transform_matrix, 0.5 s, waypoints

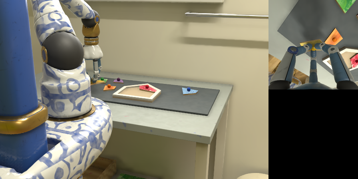R 496 171 849, 0 2 -100, 34 -94 -2, 9, tips 0 -12 146, 11 6 146, -11 7 147. Base. Camera -668 -524 1240, 87 38 -31, 39 -92 -1
matrix: 0.941 0.338 -0.001 0.496 0.338 -0.941 0.016 0.171 0.004 -0.016 -1.000 0.849; gripper: 0.009; thumb: 0.000 -0.012 0.146; index: 0.011 0.006 0.146; middle: -0.011 0.007 0.147
base: 0.000 0.000 0.000

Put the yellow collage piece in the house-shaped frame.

matrix: 0.412 0.911 -0.003 0.515 0.911 -0.412 0.012 0.078 0.010 -0.008 -1.000 0.851; gripper: 0.000; thumb: 0.000 0.004 0.138; index: -0.007 -0.004 0.134; middle: 0.010 -0.007 0.133
